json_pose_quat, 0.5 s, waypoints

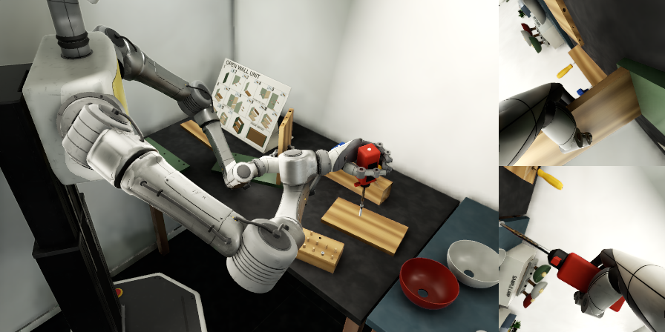R 743 -274 1135, 71 -71 -3, 70 69 19, 0, tips 17 38 130, 24 59 133, 5 44 125, -11 55 128. L 659 191 878, 57 82 0, -82 57 1, 16, tips 15 -26 134, 25 -57 136, 6 -60 135, -11 -61 131. Base. Camera 204 -923 1736, 21 76 -61, 96 -27 0
{"right": {"position": [0.743, -0.274, 1.135], "rotation": [0.667, 0.337, 0.632, -0.205], "gripper": 0.000, "thumb": [0.017, 0.038, 0.130], "index": [0.024, 0.059, 0.133], "middle": [0.005, 0.044, 0.125], "ring": [-0.011, 0.055, 0.128]}, "left": {"position": [0.659, 0.191, 0.878], "rotation": [0.625, -0.325, 0.629, 0.328], "gripper": 0.016, "thumb": [0.015, -0.026, 0.134], "index": [0.025, -0.057, 0.136], "middle": [0.006, -0.060, 0.135], "ring": [-0.011, -0.061, 0.131]}, "base": [0.000, 0.000, 0.000]}

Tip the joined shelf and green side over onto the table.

{"right": {"rotation": [0.664, 0.338, 0.635, -0.204], "thumb": [0.009, 0.057, 0.124], "index": [0.023, 0.050, 0.130], "middle": [0.005, 0.039, 0.122], "ring": [-0.011, 0.053, 0.127]}, "left": {"position": [0.659, 0.192, 0.877], "rotation": [0.625, -0.326, 0.630, 0.326], "gripper": 0.000, "thumb": [0.019, -0.061, 0.122], "index": [0.021, -0.038, 0.127], "middle": [0.006, -0.049, 0.130], "ring": [-0.011, -0.053, 0.129]}, "base": [0.000, 0.001, -0.001]}
